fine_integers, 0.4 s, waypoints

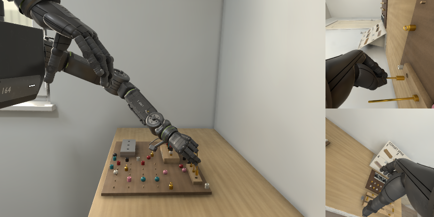R 435 -308 378, 0 0 -100, 100 0 0, 81, tips 13 -10 103, 18 89 104, 3 90 105, -11 90 102, -24 88 86. L 659 92 83, 79 -3 -62, -16 95 -26, 0, tips 12 -31 104, 20 -40 105, 5 -43 105, -8 -34 53, -18 -33 48. Base. Camera 608 -711 416, -8 98 -20, 100 9 3
43466,-30843,37755,-22193,-22199,9,8060,1255,-1040,10327,1775,8903,10426,331,8964,10527,-1054,8993,10217,-2367,8786,8575,65944,9180,8254,-3242,22202,-2034,0,1193,-3118,10450,1983,-4048,10495,532,-4260,10503,-840,-3404,5294,-1758,-3291,4807,0,0,0

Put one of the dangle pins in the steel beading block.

43441,-30881,37745,-22196,-22205,22,8060,1252,-1034,10330,1776,8898,10428,330,8961,10529,-1056,8989,10218,-2367,8783,8577,59193,13935,10230,-976,23122,-2661,0,1286,-3526,10380,1973,-3981,10494,520,-4241,10527,-849,-3413,5345,-1726,-3292,4859,-8,5,2
